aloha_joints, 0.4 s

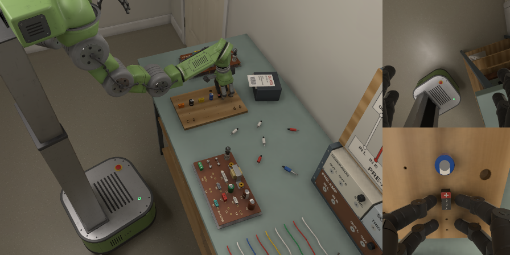R joints 3 22 24 51 35 -111 -41, 627 -227 31, 11 -3 -99, 27 96 0, 22, tips 18 -19 147, 18 19 146, -18 19 147, -18 -19 146. L joints 35 -12 96 26 125 141 -126, 441 447 190, 0 0 -100, 80 -60 0, 126, tips 18 74 147, 18 -74 147, -18 -74 147, -18 74 147. Torso joints 796. Base. Camera -131 -1034 1124, 37 52 -77, 81 -58 -1
[0.607, -0.210, 1.671, 0.450, 2.189, 2.457, -2.197, 1.00, 0.018, 0.074, 0.147, 0.018, -0.074, 0.147, -0.018, -0.074, 0.147, -0.018, 0.074, 0.147, 0.044, 0.385, 0.426, 0.898, 0.608, -1.943, -0.712, 0.17, 0.018, -0.019, 0.147, 0.018, 0.019, 0.146, -0.018, 0.019, 0.147, -0.018, -0.019, 0.146, 0.796, 0.000, 0.000, 0.000]

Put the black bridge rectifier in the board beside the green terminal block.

[0.607, -0.209, 1.671, 0.450, 2.188, 2.457, -2.197, 1.00, 0.018, 0.074, 0.147, 0.018, -0.074, 0.147, -0.018, -0.074, 0.147, -0.018, 0.074, 0.147, 0.044, 0.385, 0.426, 0.898, 0.608, -1.943, -0.712, 0.06, 0.018, -0.011, 0.147, 0.018, 0.012, 0.146, -0.018, 0.011, 0.147, -0.018, -0.013, 0.146, 0.796, 0.000, 0.000, 0.000]
